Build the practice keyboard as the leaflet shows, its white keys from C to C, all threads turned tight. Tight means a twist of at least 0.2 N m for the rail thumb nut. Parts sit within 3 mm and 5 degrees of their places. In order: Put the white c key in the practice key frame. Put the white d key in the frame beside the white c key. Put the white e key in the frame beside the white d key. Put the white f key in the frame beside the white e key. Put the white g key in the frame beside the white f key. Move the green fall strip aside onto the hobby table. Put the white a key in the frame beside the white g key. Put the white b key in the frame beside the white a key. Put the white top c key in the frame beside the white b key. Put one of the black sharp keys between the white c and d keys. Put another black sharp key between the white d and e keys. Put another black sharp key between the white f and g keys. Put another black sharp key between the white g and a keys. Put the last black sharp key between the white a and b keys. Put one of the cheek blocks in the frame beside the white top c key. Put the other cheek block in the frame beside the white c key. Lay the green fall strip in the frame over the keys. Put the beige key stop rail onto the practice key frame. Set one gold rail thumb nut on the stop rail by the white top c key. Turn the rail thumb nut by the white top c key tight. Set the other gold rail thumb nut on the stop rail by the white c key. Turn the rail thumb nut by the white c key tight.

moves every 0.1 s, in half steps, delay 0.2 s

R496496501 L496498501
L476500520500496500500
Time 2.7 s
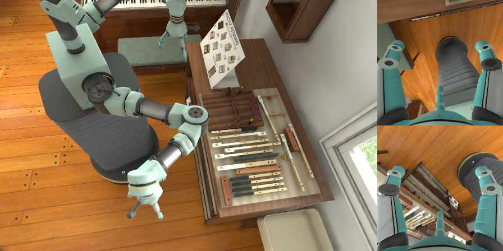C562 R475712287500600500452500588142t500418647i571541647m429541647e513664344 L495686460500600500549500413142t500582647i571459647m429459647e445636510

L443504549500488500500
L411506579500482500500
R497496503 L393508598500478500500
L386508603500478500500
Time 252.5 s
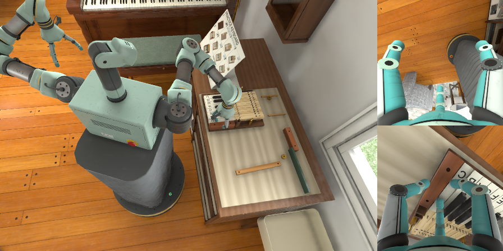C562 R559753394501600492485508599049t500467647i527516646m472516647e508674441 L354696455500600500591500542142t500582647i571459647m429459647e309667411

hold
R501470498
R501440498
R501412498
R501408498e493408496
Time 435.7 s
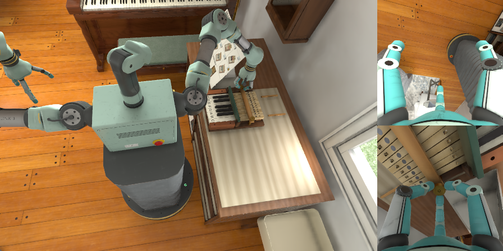C562 R593747453500600500437500577027t500477646i519508644m482510645e536647455 L337696401500600500564500577142t500582647i571459647m429459647e316667341

Rt500497501i503504502m496503501
Rt500498501
Ri502502501
Ri501501500m499501500
hold
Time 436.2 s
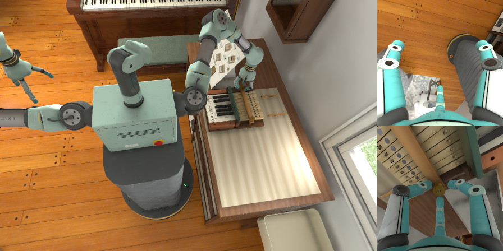C562 R593747453500600500437500578040t500472647i524514647m476514646e536647455 L337696401500600500564500577142t500582647i571459647m429459647e316667341

hold
R502498496
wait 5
R502500499
hold
hold
R502500499
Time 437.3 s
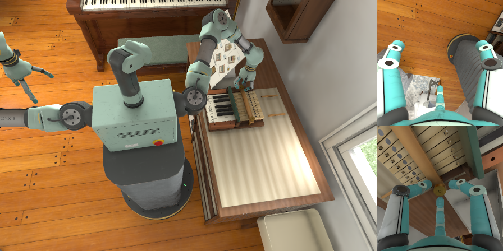C562 R593747452500600500437500578041t500472647i524514646m476514646e536647455 L337696401500600500564500577142t500582647i571459647m429459647e316667341

hold
hold
R502470499
R501440497t500496500i504502500m496502500
R501408497t500487500i511506500m489506500
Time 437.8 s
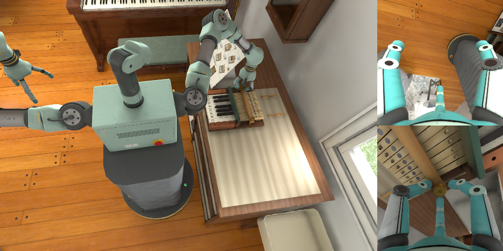C562 R593747453500600500437500578041t500472647i524514646m476514646e536647455 L337696401500600500564500577142t500582647i571459647m429459647e316667341

R498388497t500480500i518510500m482510500e473424479
R494374490t500476500i522513500m478512500
R482370478t500474500i524514500m477513500
R461384456t500474500i524514500m476514500
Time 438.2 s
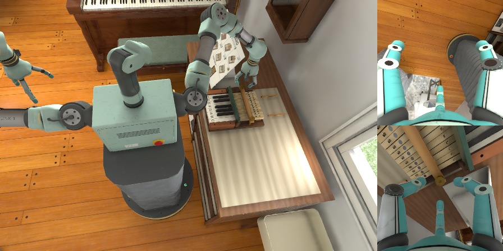C562 R593734453500600500437500578071t500456647i537521647m463521647e534640453 L337696401500600500564500577142t500582647i571459647m429459647e316667341

R438406432t500476500i521512500m480512501
R417432412t500487500i515509499m485509499e427420460
R408450401t500492499
R409464403t500495499
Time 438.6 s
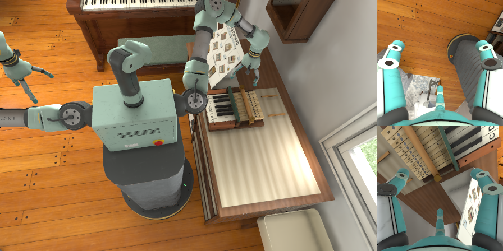C562 R587717446500600500437500578138t500423648i566538647m434538647e526626448 L337696401500600500564500577142t500582647i571459647m429459647e316667341

R418472411t500497499
R438480432
R457486451t500501500
R476492472
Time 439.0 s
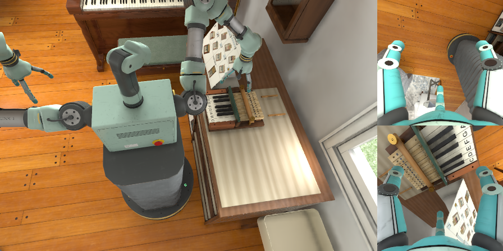C562 R571710431501600500437500578142t500418646i571541646m430541646e514613440 L337696401500600500564500577142t500582647i571459647m429459647e316667341

hold
hold
R501498497
hold
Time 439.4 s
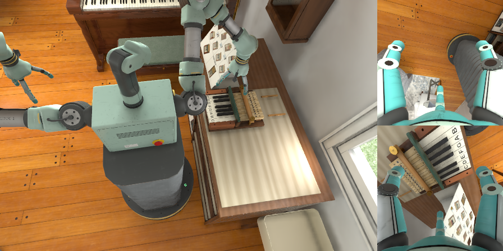C562 R568709427501600500437500578142t500418646i571541646m430541646e511612439 L337696401500600500564500577142t500582647i571459647m429459647e316667341

hold
hold
hold
hold
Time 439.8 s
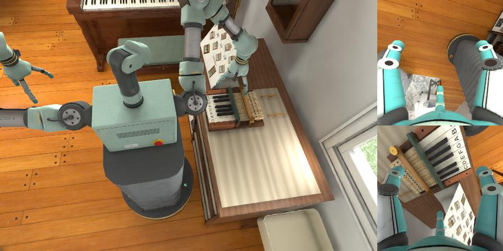C562 R568709427500600500437501578142t500418646i571541646m430541646e511612439 L337696401500600500564500577142t500582647i571459647m429459647e316667341

hold
hold
hold
hold
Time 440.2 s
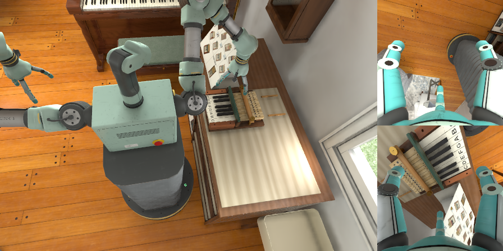C562 R568709427500600500437500578142t500418646i571541646m430541646e511612439 L337696401500600500564500577142t500582647i571459647m429459647e316667341

done
